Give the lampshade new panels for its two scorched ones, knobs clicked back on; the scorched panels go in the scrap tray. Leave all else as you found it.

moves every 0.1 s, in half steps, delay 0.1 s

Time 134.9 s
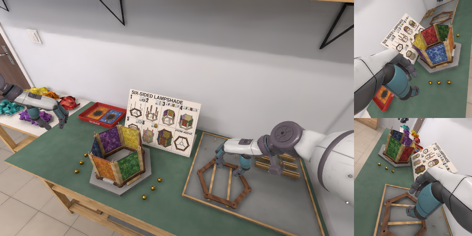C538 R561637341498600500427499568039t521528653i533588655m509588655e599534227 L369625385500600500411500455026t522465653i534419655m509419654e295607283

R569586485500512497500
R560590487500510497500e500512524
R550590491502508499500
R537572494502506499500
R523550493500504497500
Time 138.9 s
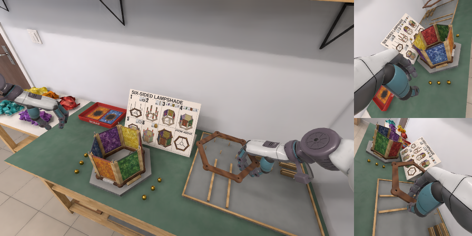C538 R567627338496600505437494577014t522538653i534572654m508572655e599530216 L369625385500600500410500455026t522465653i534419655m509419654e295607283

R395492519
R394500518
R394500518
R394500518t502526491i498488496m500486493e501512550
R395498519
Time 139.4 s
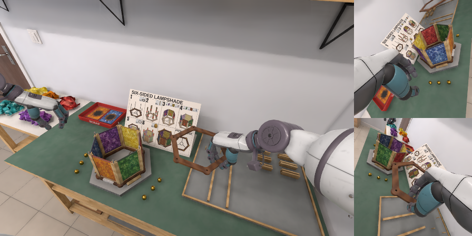C538 R539625343496600504437494577014t522538653i534573654m508572655e599534226 L369625385500600500410500455026t522465653i534419655m509419654e295607283

R388498520501498502500
R388504517
R394500518
R394500518e490518577
R394500518e485516584
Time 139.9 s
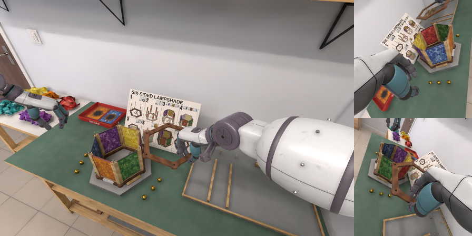C538 R510625348496600504436494577014t522538653i534573655m510572655e597538245 L369625386500600500410500455026t522465653i534419655m509419654e295607283

R394500518e481524585
R394498518
R394502515
R394498518
R395498519e458532592
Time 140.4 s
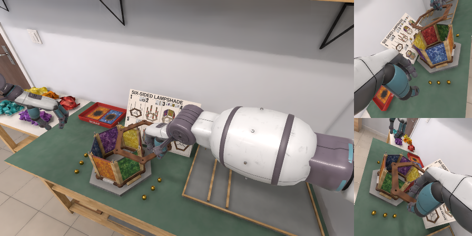C538 R481625353496600504436494577014t522538653i534573655m510572655e590546269 L369625385500600500410500455026t522465653i534419655m509419654e295607283

R397500518e455530592
R401500517e451530584
R423502511
R450496509
R476500502
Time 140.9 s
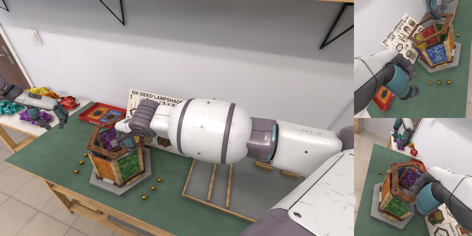C538 R456625357496600504436494577014t522538653i534573655m510572655e578553289 L369625386500600500411500455026t522465653i534419655m509419654e295607283

hold
hold
hold
hold
R506506500502496499500
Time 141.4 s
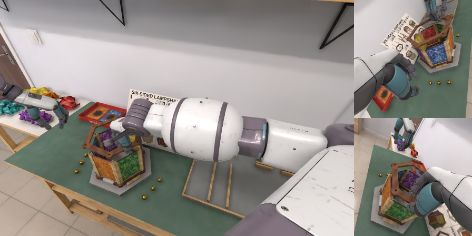C538 R455626357496600505436494577014t522538653i534573655m510572655e578554289 L369625385500600500410500455026t522465653i534419655m509419654e295607283

R508512501504492499500
R508516501503492500500t501525492m498485493
R504516499
R503510500500498500500
R500502500
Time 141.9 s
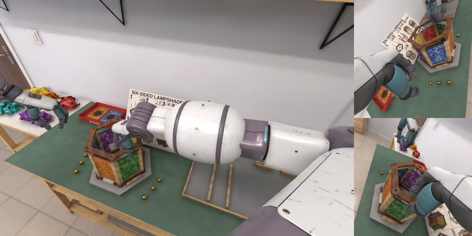C538 R456629357496600506432493573014t522538653i534573655m509572655e578554288 L369625385500600500411500455026t522465653i534419655m509419654e295607283

hold
hold
hold
R499502498
R499506498
R497510500503500500500
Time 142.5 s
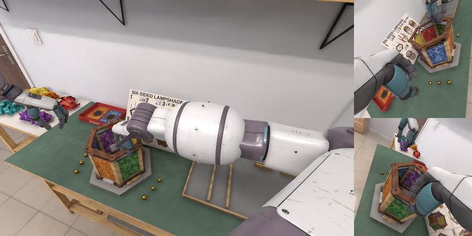C538 R456629357496600506432493573014t522538653i534573655m509572655e578555288 L369625385500600500410500455026t522465653i534419655m509419654e295607283

R498510501
R500510500m498484492
R500510500
R500510500
R500510500
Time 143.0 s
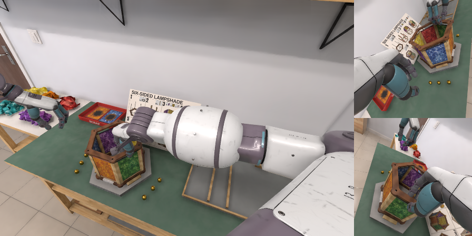C538 R456632357496600507432492573014t522538653i534573655m508572655e578557288 L369625385500600500410500455026t522465653i534419655m509419654e295607283

R500512500
R500512500
R500510500
R500508500
R500506500
